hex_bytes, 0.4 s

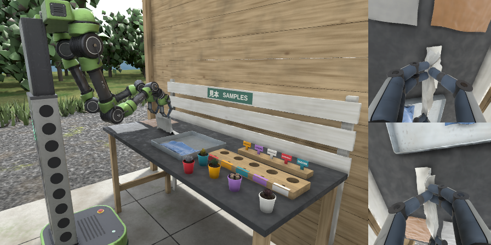R -119 369 1629, 18 98 13, -79 22 -58, 0, tips 0 -3 140, 12 5 144, -12 5 144. L -218 369 1764, 18 98 13, 79 -22 58, 0, tips 0 7 142, 12 -9 144, -12 -8 144. Base. Camera 1320, 0 25 97, 100 1 0

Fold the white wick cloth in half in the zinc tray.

8009A88D48717FF800FFF8008008008007F37F68008008007FF6578D0781802802FFF800800800800800800800800800800800800
